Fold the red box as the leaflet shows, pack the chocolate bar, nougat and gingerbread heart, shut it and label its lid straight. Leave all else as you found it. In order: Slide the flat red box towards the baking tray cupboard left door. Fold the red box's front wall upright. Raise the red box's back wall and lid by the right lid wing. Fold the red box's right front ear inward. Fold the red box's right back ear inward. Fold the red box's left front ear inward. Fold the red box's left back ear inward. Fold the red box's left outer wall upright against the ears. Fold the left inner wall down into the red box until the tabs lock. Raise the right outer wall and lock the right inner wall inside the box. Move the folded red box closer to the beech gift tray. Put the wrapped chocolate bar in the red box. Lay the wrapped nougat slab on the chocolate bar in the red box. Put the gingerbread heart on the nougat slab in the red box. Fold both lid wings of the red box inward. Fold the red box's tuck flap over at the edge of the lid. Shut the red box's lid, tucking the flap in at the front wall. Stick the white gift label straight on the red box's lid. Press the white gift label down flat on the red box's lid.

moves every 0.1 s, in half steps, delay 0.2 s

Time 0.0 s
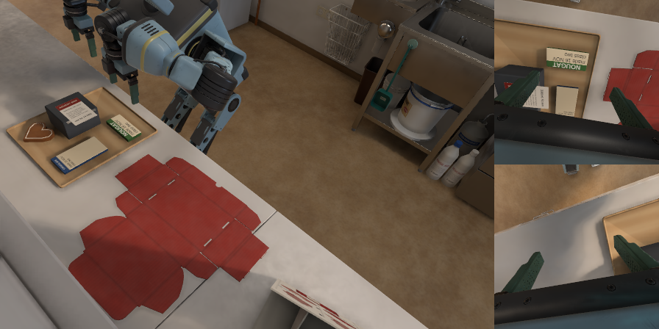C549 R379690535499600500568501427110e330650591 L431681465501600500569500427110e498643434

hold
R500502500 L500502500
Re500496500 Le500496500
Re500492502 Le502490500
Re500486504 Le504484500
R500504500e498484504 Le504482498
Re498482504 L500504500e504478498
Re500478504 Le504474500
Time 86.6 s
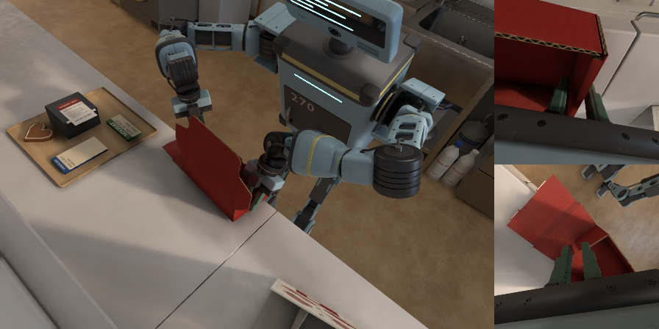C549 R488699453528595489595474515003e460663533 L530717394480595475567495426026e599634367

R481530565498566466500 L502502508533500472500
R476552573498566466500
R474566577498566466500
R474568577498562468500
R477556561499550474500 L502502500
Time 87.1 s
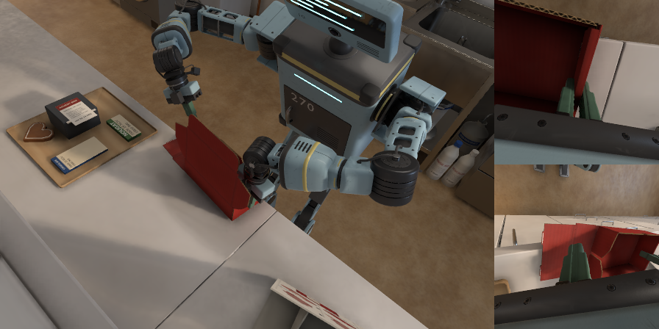C549 R483708471543583464573445460000e472658566 L531717395500600500566499425009e598639367

R484538539499534484500
R491522518502518492500 L500502498
R496508506
hold
R500502500
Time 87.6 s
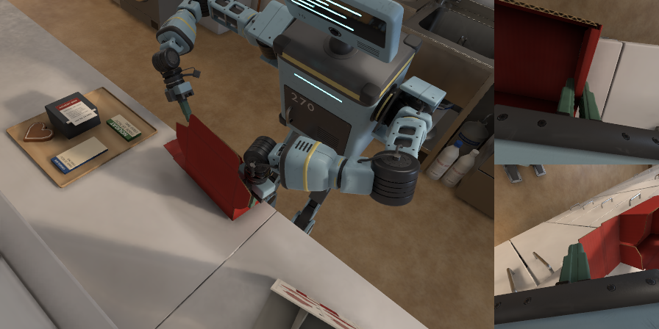C549 R479717481543577452551436443000e480652576 L531717395500600499566499425009e598639367

hold
hold
R502502500
L502500502
hold
R500502500
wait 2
R500514498
R500532496500498500500
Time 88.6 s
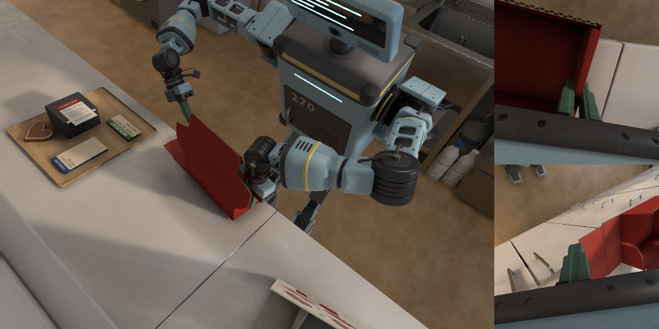C549 R479717481543577452551436443000e479652576 L531717395500600499567499425009e598639367

R500554494500496498500
R501566490500496500500
R515546479
R524512469498500500500
R521470473496502498500
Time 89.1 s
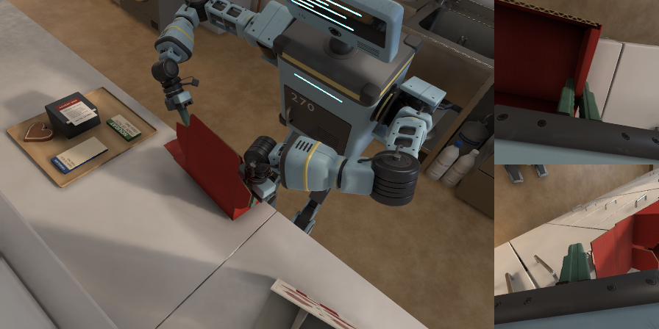C549 R479729479544577453552436444000e476658572 L531717395500600499566499425009e598639367

R511440483496504496500
R505428488494504494500
R507428484492504492510
R511430475492502490500
R518434467490500491522
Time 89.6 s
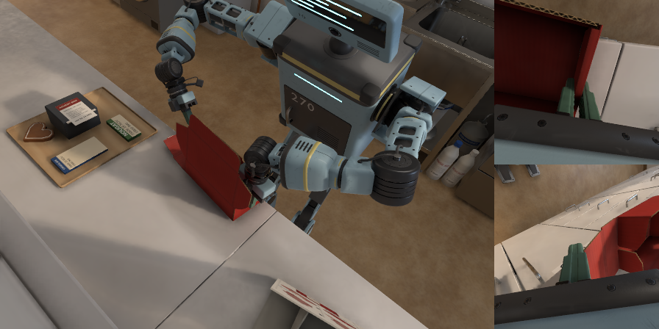C549 R483717473545573449549432445000e477655573 L531717395500600499567499426009e598639367

R526442459492500492500
R530450452496502496515
R535462448
R541474446500500502515
R545486444504500504500e467520446
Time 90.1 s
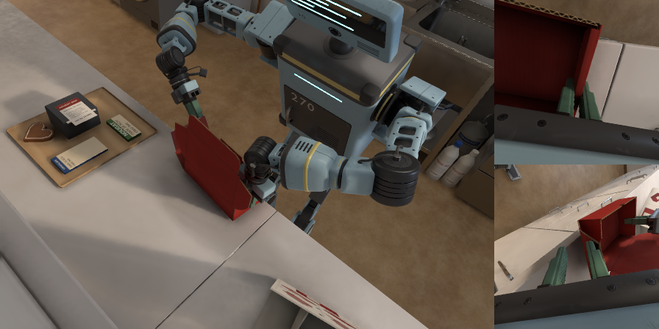C549 R488702465549568445545426449037e475656570 L531717396500600500567500426009e598639367

R545498444508500508509e465518436
R545514444513500513500e464526422
R542532452517500517504
R532552464525502521500
R519564479533500528484
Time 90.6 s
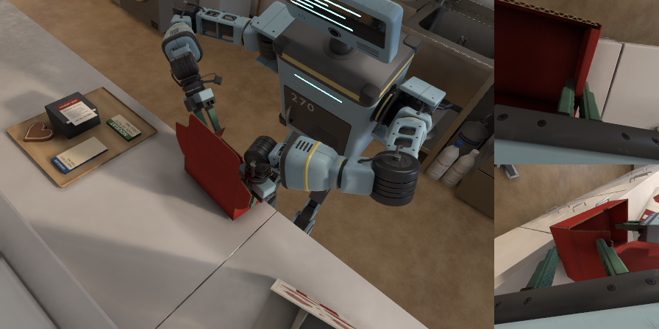C549 R501701449544575450550434444064e465664550 L532717395501600499566499425009e598639367

R506566494542500536500
R496562504550500544471
R491544510555500549500e491494368
R489530513552500545486e502486374
R491514510529500527500
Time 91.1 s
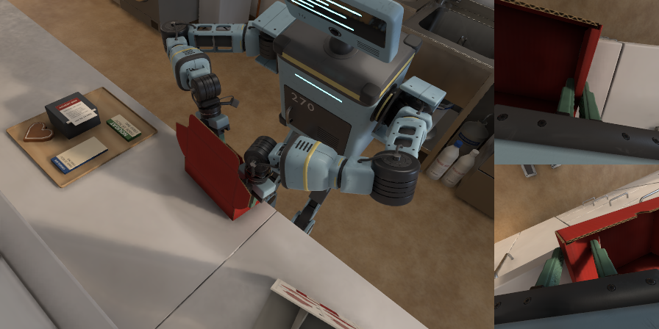C549 R504716446515597482564477427033e460667520 L532717395501600498566498425009e598639367

R492504508508500506492
R493502510498500496500
R492500508500500498490
R496498506
R496496506504500502490
